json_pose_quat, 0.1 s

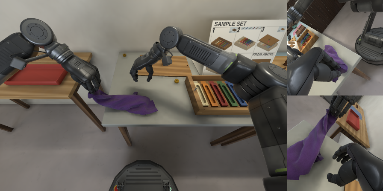R 541 7 98, 0 0 -100, 6 100 0, 43, tips 15 18 124, 21 76 125, 4 77 125, -13 77 122, -27 79 110. L 444 217 128, 0 0 -100, 37 93 0, 0, tips 15 -38 126, 21 -53 126, 4 -50 127, -13 -47 122, -27 -49 110. Base. Head 0 43. Camera 161 1 468, 60 0 -80, 0 -100 0
{"right": {"position": [0.541, 0.007, 0.098], "rotation": [0.000, 0.029, 1.000, 0.000], "gripper": 0.043, "thumb": [0.015, 0.018, 0.124], "index": [0.021, 0.076, 0.125], "middle": [0.004, 0.077, 0.125], "ring": [-0.013, 0.077, 0.122], "little": [-0.027, 0.079, 0.110]}, "left": {"position": [0.444, 0.217, 0.128], "rotation": [0.001, 0.190, 0.982, 0.001], "gripper": 0.000, "thumb": [0.015, -0.038, 0.126], "index": [0.021, -0.053, 0.126], "middle": [0.004, -0.050, 0.127], "ring": [-0.013, -0.047, 0.122], "little": [-0.027, -0.049, 0.110]}, "base": [0.000, 0.000, 0.000], "head": [-0.001, 0.752]}

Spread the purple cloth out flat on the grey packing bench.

{"right": {"position": [0.539, 0.017, 0.090], "rotation": [0.000, -0.010, 1.000, -0.001], "gripper": 0.044, "little": [-0.027, 0.079, 0.109]}, "left": {"position": [0.418, 0.214, 0.128], "rotation": [0.000, 0.190, 0.982, 0.000], "thumb": [0.016, -0.056, 0.120], "index": [0.020, -0.044, 0.123], "middle": [0.004, -0.044, 0.124]}, "head": [-0.004, 0.752]}
